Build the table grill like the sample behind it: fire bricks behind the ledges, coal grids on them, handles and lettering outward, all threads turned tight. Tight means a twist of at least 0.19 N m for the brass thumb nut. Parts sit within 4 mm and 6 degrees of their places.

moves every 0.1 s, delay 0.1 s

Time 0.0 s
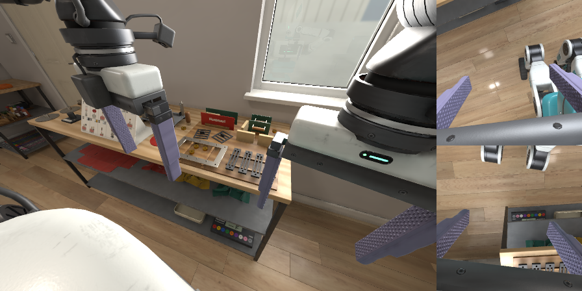C538 R533559273500600500417500555128e597503235 L465551301500600500583500445128e392489283 E533538

hold
R500497500 L500497500
R500491500e500491500 L500491500e500491500
R500483500e500483500 L500483500e500482500
R500477500e500478500 L500477500e500478500
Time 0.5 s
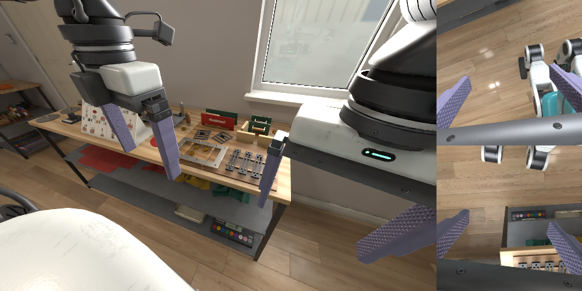C538 R533558273500600500417500555128e597504235 L465550301500600500583500445128e392491283 E533538

R500474500e499477500 L500474500e501478499
R500477500e499478500 L500477500e500479499
R500480500e500480500 L500480500e500480500
R500481500e500480500 L500481500e500480500
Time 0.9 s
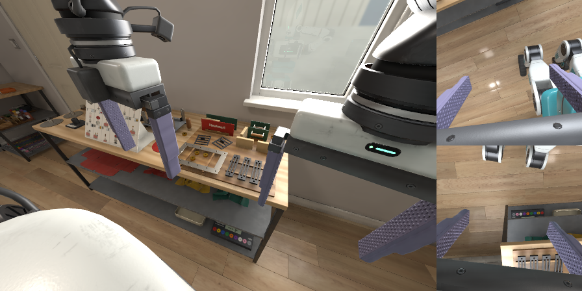C538 R533557273500600500417500555128e597504235 L465549301500600500583500445128e393490283 E533538

R500482500e500481500 L500481500e500480501
R500486500e501482501 L500486500e499481502
R500493500e501490501 L500494500e499489502
L500499500
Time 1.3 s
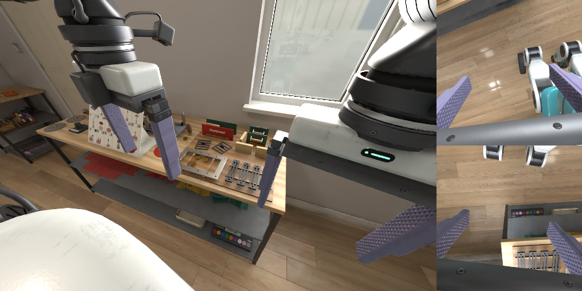C538 R533559273500600500417500555128e597504235 L465551301500600500583500445128e392490283 E533538

hold
hold
hold
hold
B500500503
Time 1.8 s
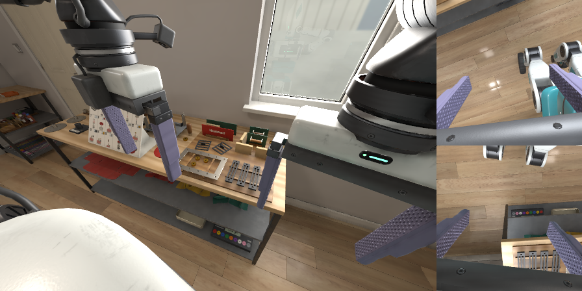C538 R533559273500600500417500555128e597503236 L465551301500600500583500445128e392490283 E533538

R500500500 B500500509
B500500516
B500500523
B500500530
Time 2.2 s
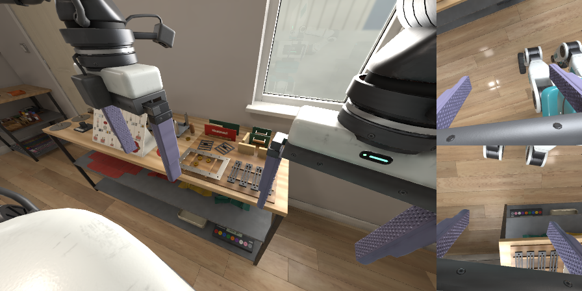C538 R533559273500600500417500555128e597503236 L465551301500600500583500445128e392490283 E533538

B500500536
L499500500 B500500542
R499500500 B500500548
B500500554
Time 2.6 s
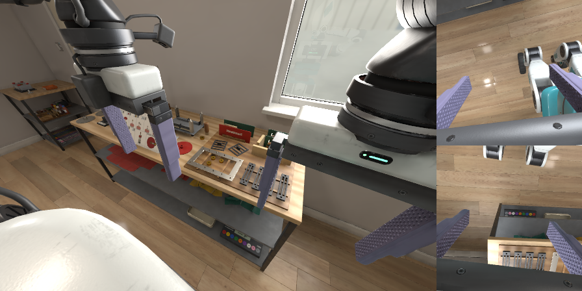C538 R533559273500600500417500555128e597503236 L465551301500600500583500445128e392490283 E533538

B500500559
B500500564
B500500568
B500500572
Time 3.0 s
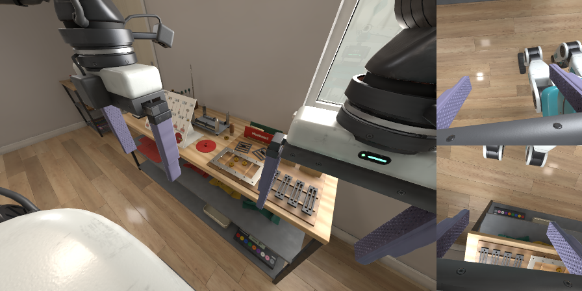C538 R533559273500600500417500555128e597503236 L465551301500600500583500445128e392490283 E533538

B500500575
B500500578
L499500499 B500500580
B500500581
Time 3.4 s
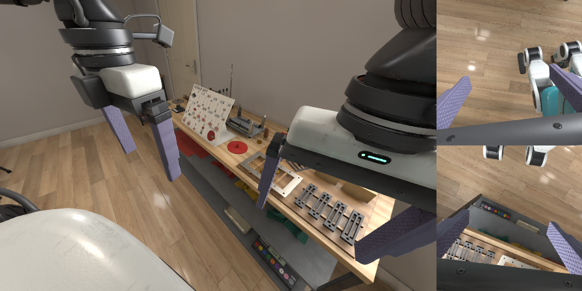C538 R533559273500600500417500555128e597503236 L465551301500600500583500445128e392490283 E533538

B500500582
R500500501 B500500583
B500500583
B500500582
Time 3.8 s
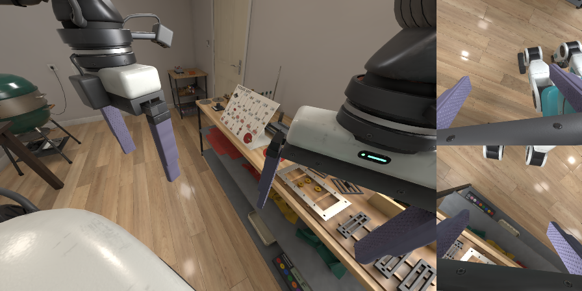C538 R533559273500600500417500555128e597503236 L465551301500600500583500445128e392490283 E533538

B500500581
B500500579
B500500577
B500500574
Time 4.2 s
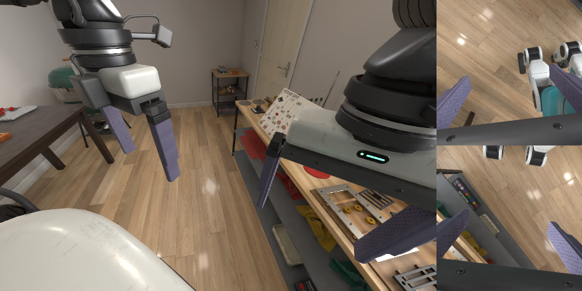C538 R533559274500600500417500555128e596503239 L465551301500600500583500445128e390490280 E533538

B500500570
B500500566
B500500561
B500500556
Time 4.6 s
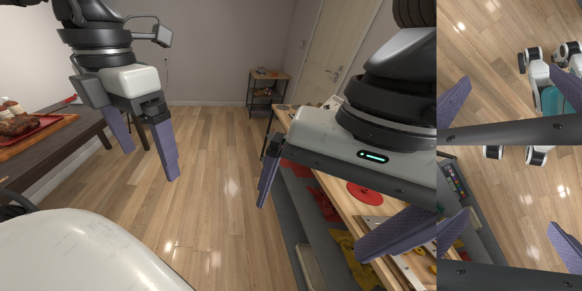C538 R533559274500600500417500555128e597503236 L465551301500600500583500445128e392490283 E533538

L501500500 B500500551
R500500499 B500500546
B500500540
B500500533
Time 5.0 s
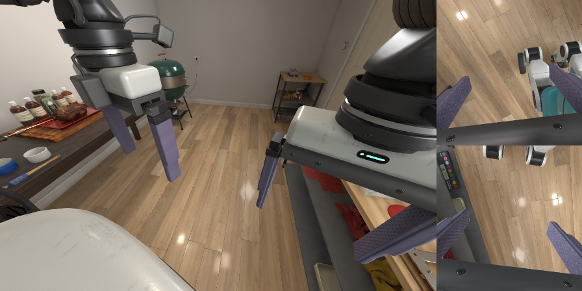C538 R533559273500600500417500555128e597503236 L465551301500600500583500445128e392490283 E533538

B500500527
R501500500 B500500520
B500500513
L501500501 B500500506
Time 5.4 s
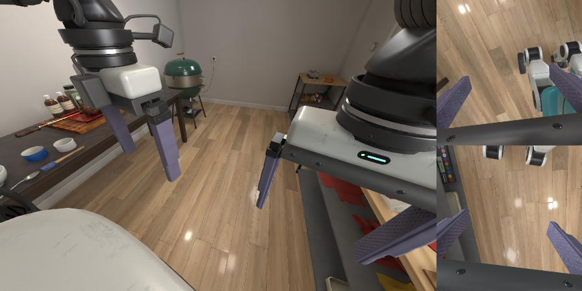C538 R533559273500600500417500555128e597503236 L465551301500600500583500445128e392490283 E533538

B503500501
B508500497
B516500495
R501500501 B525500494
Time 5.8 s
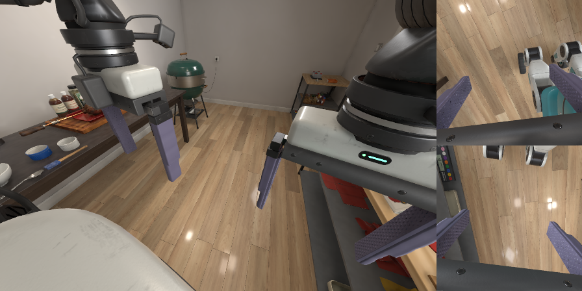C538 R533559273500600500417500555128e597504236 L465551301500600500583500445128e392490284 E533538

B532500492
L501500501 B539500490
B545499489
B551499487
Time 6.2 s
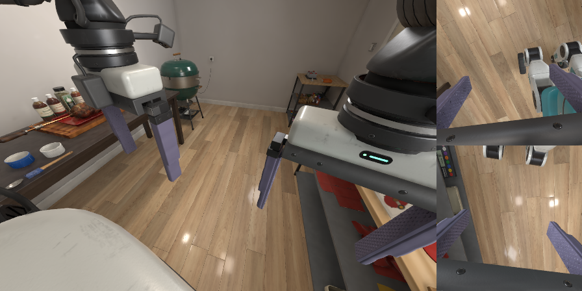C538 R533559273500600500417500555128e597503236 L465551301500600500583500445128e392490284 E533538

B556499486
B560499484
B564499483
B567499483
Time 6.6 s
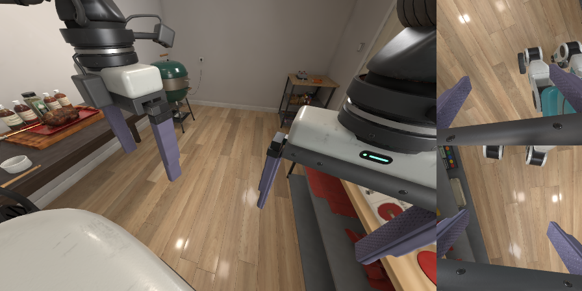C538 R533559273500600500417500555128e597503236 L465551301500600500583500445128e392490283 E533538

B569499483
B570499482
B570499482
B569499482
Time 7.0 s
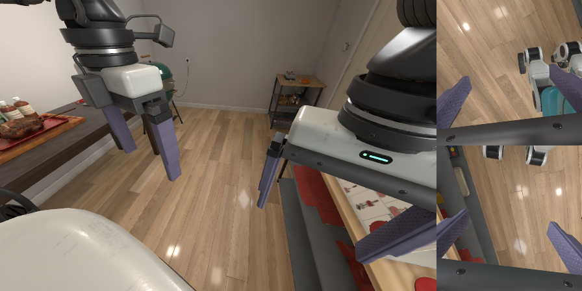C538 R533559273500600500417500555128e600503238 L465551301500600500583500445128e395490287 E533538

B568499482
B566499483
B562499484
B558499485
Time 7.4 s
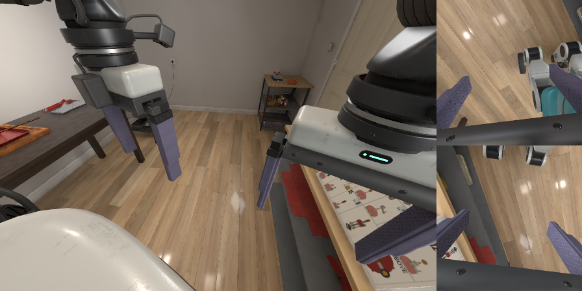C538 R533559273500600500417500555128e597503235 L465551301500600500583500445128e392489283 E533538

B553499486
B548499488
B542500489
B535500491
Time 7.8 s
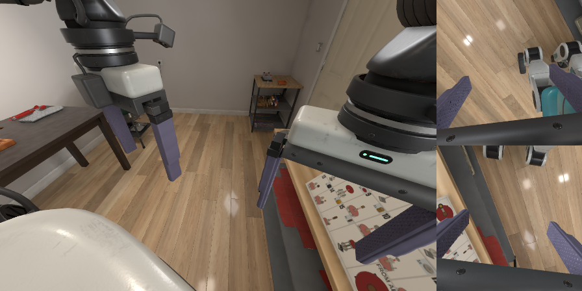C538 R533559273500600500417500555128e597503235 L465551301500600500583500445128e392489283 E533538

B528500493
B521500495
B513500496
B506500498
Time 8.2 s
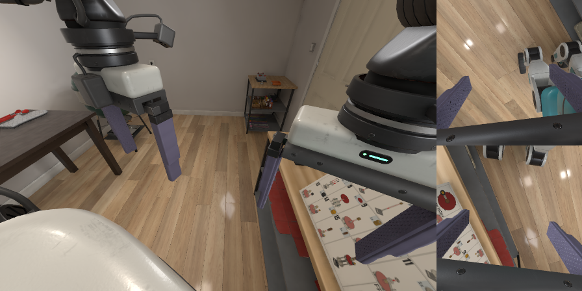C538 R533559273500600500417500555128e597503235 L465551301500600500583500445128e392489283 E533538

hold
hold
hold
hold
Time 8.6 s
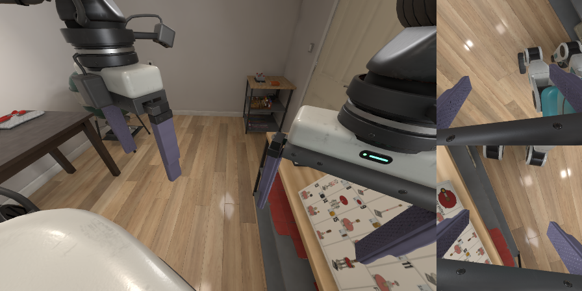C538 R533559273500600500417500555128e597504236 L465551301500600500583500445128e392490283 E533538

E499500
E488500
E465500
E435500
E404500
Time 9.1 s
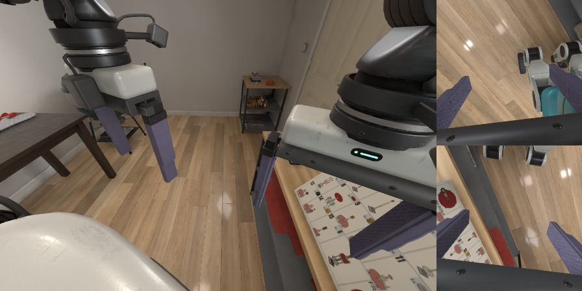C538 R531559275500600500414500551128e597503240 L461551299500600500586500449128e390490278 E530538

E377500
E357500
E346500
E343500
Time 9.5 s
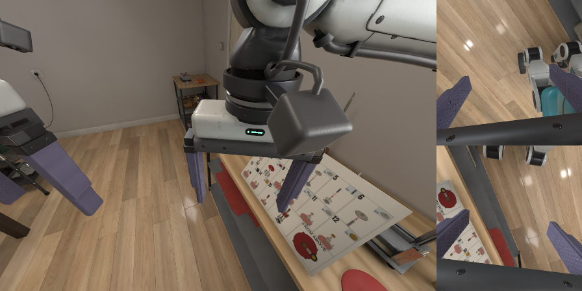C538 R504559284500600500400500505128e578503284 L431551274500600500600500495128e378490221 E502538

E350500
E366500
E389500
E419500
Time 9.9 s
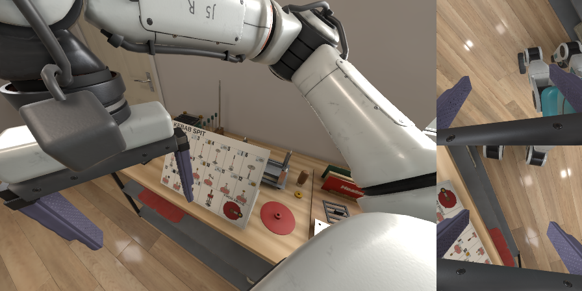C538 R467559275500600500418500443128e526503321 L416551222500600500582500557128e406490148 E464538

E452500
hold
hold
hold
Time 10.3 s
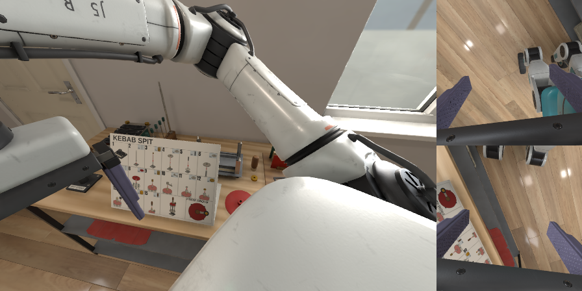C538 R455559265500600500437500422128e498503325 L420551199500600500563500578128e431490125 E448538

hold
hold
hold
R504500508500506500460
R508500518500513500460
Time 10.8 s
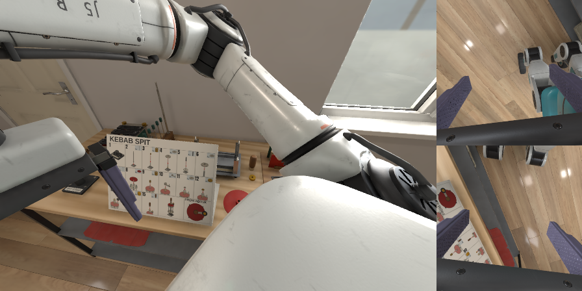C538 R454559264500600500437500422128e497503325 L421551199500600500562500578128e432490125 E448538

R514500530500522500460
R519500540500529500500
R521500544500532500500
R521500545500533499460e545503520
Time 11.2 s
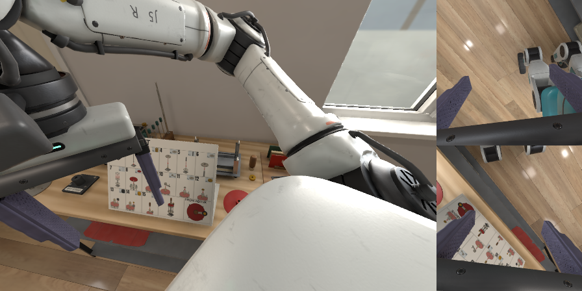C538 R462559281499600500410499456088e514505335 L421551199500600500562500578128e432490125 E448538

R521500545500533499460e545503516
R521500546501533499460e544507514
R522500546501533499460e542508510
R522500545500533500467
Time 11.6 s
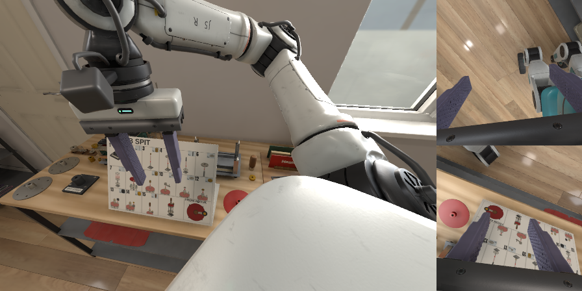C538 R472559301500600499400500506045e534508341 L421551199500600500562500578128e432490125 E448538

R523501543501533500500
R526503539501532499500
R534508531501530499500
R542512524501529500500
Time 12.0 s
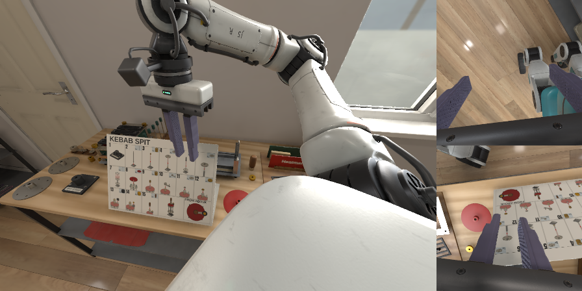C538 R482560317500600499412500547030e547513343 L421551199500600500562500578128e432490125 E448538

R547514519500528500500
R549515516500527499500
R549516516500526499500
R547516515501525499500
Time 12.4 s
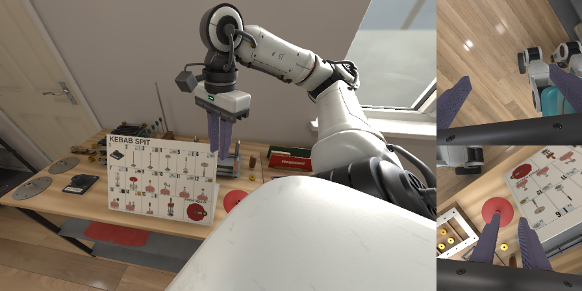C538 R503566325499600499440500580030e569524340 L421551199500600500562500578128e432490125 E448538

R537512511500520499500
R525508508500514499500
R520507507500511499500
R520507507500511499500
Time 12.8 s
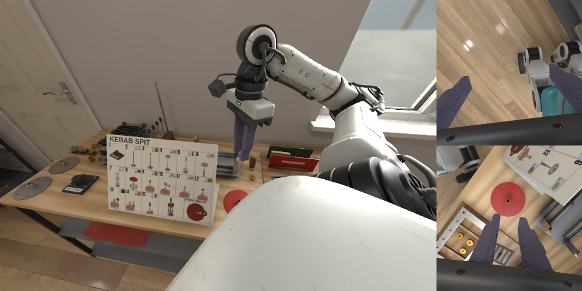C538 R518571329500600500464500593030e585535333 L421551199500600500562500578128e432490125 E448538

R522507508500512500500e520509484 Le500500500
R533511511500518500500e532509472
R545515514500524499500e539508460
R549516516501527499500e539501453
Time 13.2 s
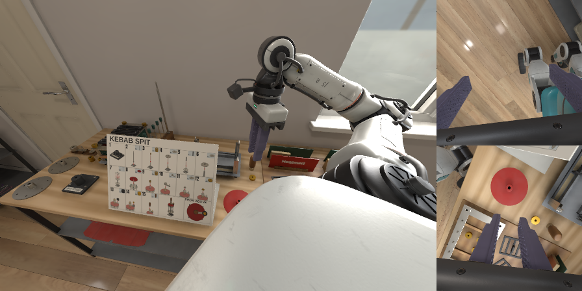C538 R531576334499600499488501599030e595540324 L421551199500600500562500578128e432490125 E448538

R549516516501527500500e535492449
R549516516500527500500e530484448
R549515516500527499500e522477452
R549516516501527499500e515478458
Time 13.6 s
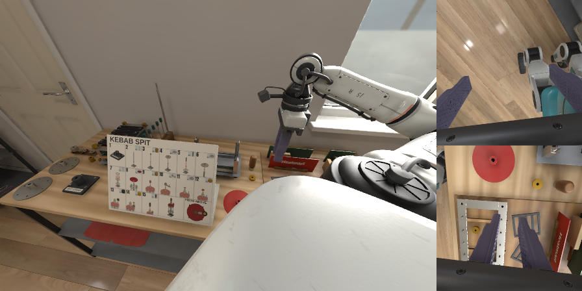C538 R553584341499600499529501596030e611539302 L421551199500600500562500578128e432490125 E448538

R549516516501527499500
R549516516501527500500
R549516516500527500500
R549516516500527500500e503502486
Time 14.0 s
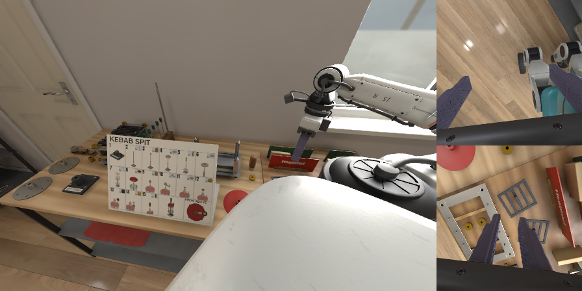C538 R577591348499600499569501572030e616532285 L421551199500600500562500578128e432490125 E448538

R549516516501527499500e502503490
R549516516501526499500e501503495
R549516517500527499500e500502501
R549516516500527500500e500505503
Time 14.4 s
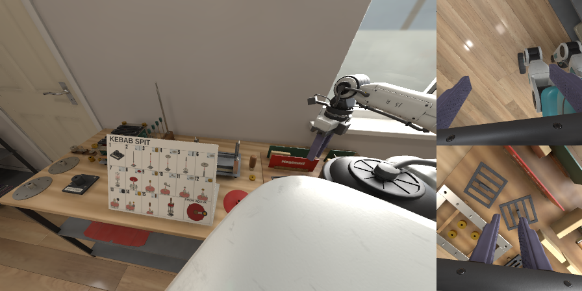C538 R599598355499600499593501538030e617533282 L421551199500600500562500578128e432490125 E448538

R549516516501527499500
R548517517501527499500
R547517517500526499500
R544518516500525499500e496509519
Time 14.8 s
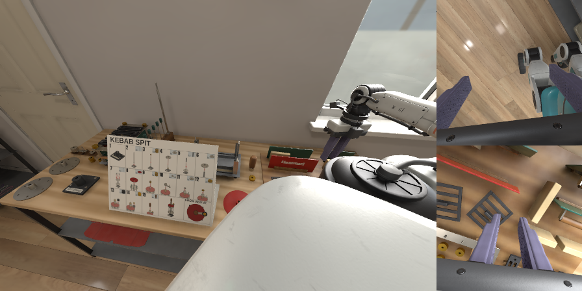C538 R619605361499600499600501502030e616535285 L421552199500600500562500578128e432490125 E448538

R538518514501522499500 Le501502501
R525516510501514499500
R512513506501507499500
R503507504
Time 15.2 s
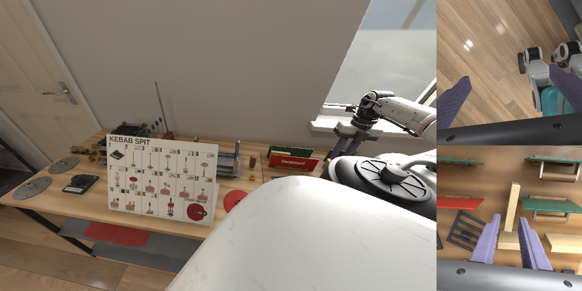C538 R633612365500600500597500475030e614539293 L421551199500600500562500578128e432490125 E448538

R500502502500500500500
hold
hold
R499503499
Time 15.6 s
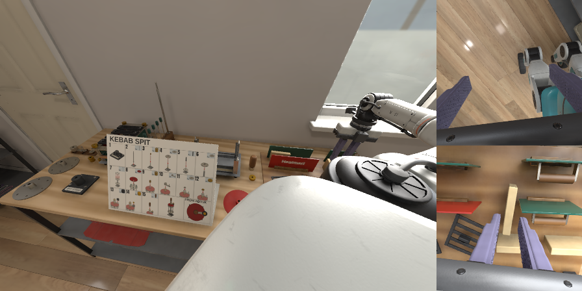C538 R634613366500600500596500474030e614539294 L421551199500600500562500578128e432490125 E448538

R499508498
R499518498501500500500
R498525499
R499525499
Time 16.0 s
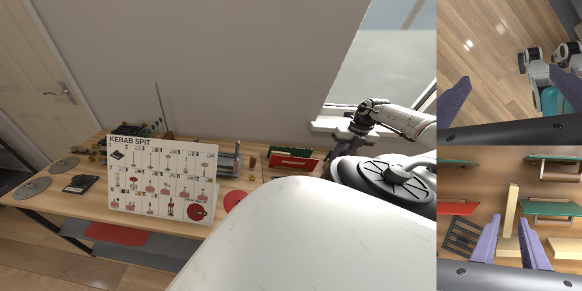C538 R633619365500600500596500474030e614541293 L421551199500600500562500578128e432490125 E448538

R500522500
R500515500
R500508500
hold
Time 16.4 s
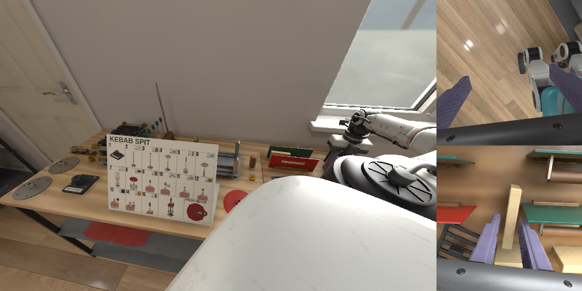C538 R633627365500600500596500474030e614544294 L421551199500600500562500578128e432490125 E448538

hold
R500500500500500500470
hold
hold
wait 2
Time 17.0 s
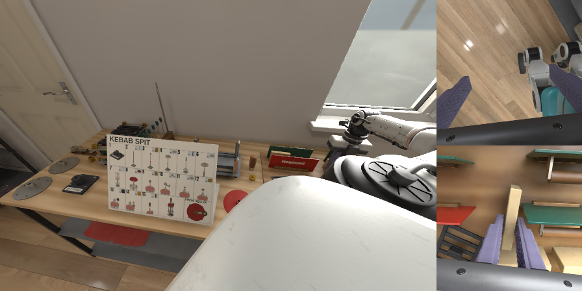C538 R633627365500600501596500474016e614544294 L421551199500600500562500578128e432490125 E448538

hold
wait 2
R500495500
R500488500
R500475500
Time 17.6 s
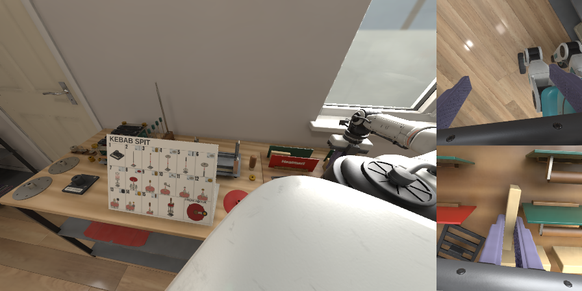C538 R633625365500600500596500474015e614543293 L421551199500600500562500578128e432490125 E448538

R500461500
R499453500e500484496
R495453501500499500500e501486498
R484463504500495500500 Le500500500
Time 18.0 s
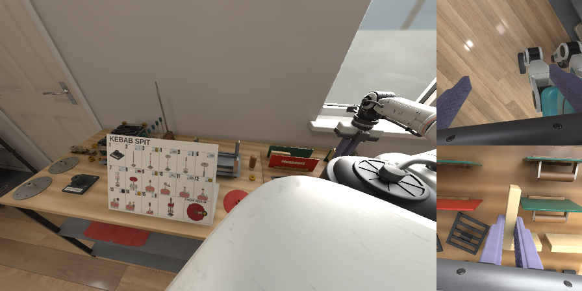C538 R633609365500600501597500474015e615537292 L421551199500600500562500578128e432490125 E448538

R471475507500490500500
R458487510499486500500
R451494512499484500500
R448498513500483500500
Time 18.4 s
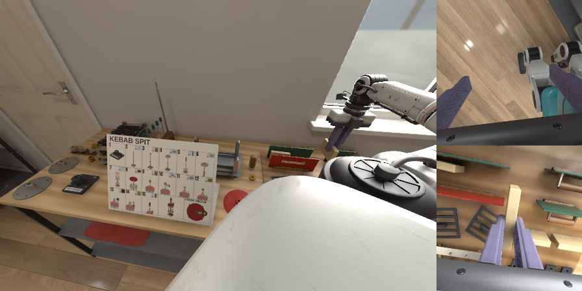C538 R619599369501600500600499490015e614534293 L421551199500600500562500578128e432489125 E448538

R448498513500483501500
R448497513500483501500
R448497512500483501500e491501521
R448497512500483500500e489504524
